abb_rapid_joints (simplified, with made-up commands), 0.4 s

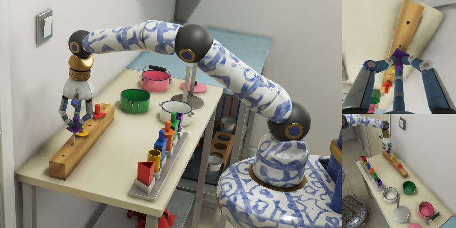R joints 4 50 -32 65 23 66 1, 618 -230 135, 5 -9 -99, 81 -57 9, 11, tips 0 -13 147, 12 7 146, -11 6 146. Torso joints 509. Base. Camera 612 1194 885, -17 -88 -44, -98 14 10
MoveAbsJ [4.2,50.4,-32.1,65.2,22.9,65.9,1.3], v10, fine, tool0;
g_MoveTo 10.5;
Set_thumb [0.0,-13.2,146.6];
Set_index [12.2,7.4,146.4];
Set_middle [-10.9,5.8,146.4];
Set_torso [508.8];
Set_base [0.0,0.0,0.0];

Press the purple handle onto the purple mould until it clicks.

MoveAbsJ [6.3,36.3,-33.7,82.6,18.8,61.8,-9.9], v300, fine, tool0;
g_MoveTo 0.0;
Set_thumb [0.0,0.8,139.6];
Set_index [-4.8,-3.6,136.4];
Set_middle [5.2,-2.4,136.3];
Set_base [0.0,0.2,0.0];
